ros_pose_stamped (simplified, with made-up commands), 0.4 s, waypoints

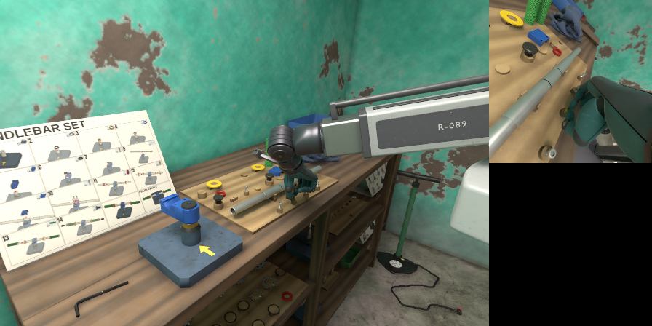R 502 218 29, 0 0 -100, 26 -97 0, 0, tips 18 38 103, 20 55 103, 7 34 81, -9 30 74, -17 31 65. Base. Camera -53 769 433, 78 -51 -36, -55 -84 2
pose: {position: {x: 0.5024, y: 0.2180, z: 0.0286}, orientation: {x: 0.992, y: 0.130, z: -0.001, w: 0.001}}
gripper: {position: 0.0000}
thumb: {thumb_x: 0.0179, thumb_y: 0.0383, thumb_z: 0.1034}
index: {index_x: 0.0201, index_y: 0.0550, index_z: 0.1027}
middle: {middle_x: 0.0068, middle_y: 0.0338, middle_z: 0.0808}
ring: {ring_x: -0.0085, ring_y: 0.0300, ring_z: 0.0738}
little: {little_x: -0.0169, little_y: 0.0310, little_z: 0.0650}
base: {forward: 0.0000, left: 0.0000, turn_left: 0.000}

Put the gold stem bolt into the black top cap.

pose: {position: {x: 0.5028, y: 0.2182, z: 0.0306}, orientation: {x: 0.992, y: 0.130, z: -0.001, w: 0.001}}
thumb: {thumb_x: 0.0184, thumb_y: 0.0418, thumb_z: 0.1013}
index: {index_x: 0.0201, index_y: 0.0500, index_z: 0.0998}
middle: {middle_x: 0.0066, middle_y: 0.0320, middle_z: 0.0744}
ring: {ring_x: -0.0085, ring_y: 0.0287, ring_z: 0.0688}
little: {little_x: -0.0160, little_y: 0.0299, little_z: 0.0596}
